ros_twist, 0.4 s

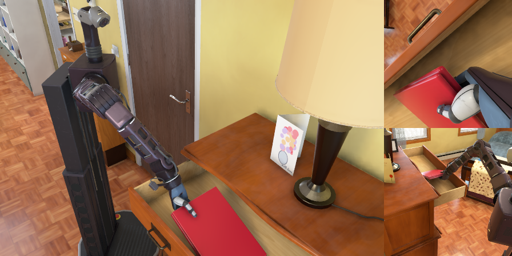R 521 -540 1174, 78 -57 -25, -19 17 -97, 15, tips 12 25 104, 17 53 105, 3 53 105, -11 52 102, -23 49 92. Camera 594 -1233 1998, -9 82 -56, 99 11 0

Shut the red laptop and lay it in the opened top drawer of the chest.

twist: {linear: {x: -0.020, y: 0.021, z: -0.100}, angular: {x: 0.06, y: 0.26, z: -0.01}}
gripper: {position: 0.000}
thumb: {thumb_x: 0.000, thumb_y: 0.000, thumb_z: 0.000}
index: {index_x: 0.000, index_y: 0.000, index_z: 0.000}
middle: {middle_x: 0.000, middle_y: 0.000, middle_z: 0.000}
ring: {ring_x: 0.000, ring_y: 0.000, ring_z: 0.000}
little: {little_x: -0.002, little_y: 0.002, little_z: -0.001}
